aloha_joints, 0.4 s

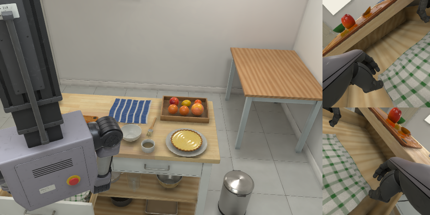R joints 5 -9 67 -6 -37 -2, 477 -177 55, -5 4 -100, 100 7 -4, 36, tips 15 21 124, 23 72 126, 5 72 125, -11 40 66, -27 38 60. L joints 27 -9 38 22 -36 -43, 559 104 56, -3 -6 -100, -85 52 -1, 26, tips 15 -26 125, 22 -68 126, 5 -68 126, -11 -40 66, -27 -38 60. Torso joints 657. Base. Camera -804 -22 1452, 72 -37 -58, -45 -89 2
[0.474, -0.157, 0.665, 0.380, -0.621, -0.746, 0.27, 0.015, -0.026, 0.125, 0.022, -0.068, 0.126, 0.005, -0.068, 0.126, -0.011, -0.040, 0.066, -0.027, -0.038, 0.060, 0.080, -0.159, 1.165, -0.105, -0.649, -0.026, 0.37, 0.015, 0.021, 0.124, 0.023, 0.072, 0.126, 0.005, 0.072, 0.125, -0.011, 0.040, 0.066, -0.027, 0.038, 0.060, 0.657, 0.000, 0.000, 0.000]

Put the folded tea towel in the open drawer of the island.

[0.472, -0.158, 0.667, 0.378, -0.621, -0.745, 0.28, 0.015, -0.026, 0.124, 0.023, -0.068, 0.125, 0.005, -0.068, 0.126, -0.011, -0.040, 0.066, -0.027, -0.038, 0.059, 0.040, -0.159, 1.245, -0.041, -0.706, -0.085, 0.37, 0.015, 0.022, 0.124, 0.023, 0.072, 0.126, 0.005, 0.072, 0.125, -0.011, 0.040, 0.066, -0.027, 0.038, 0.059, 0.657, 0.000, 0.000, -0.001]
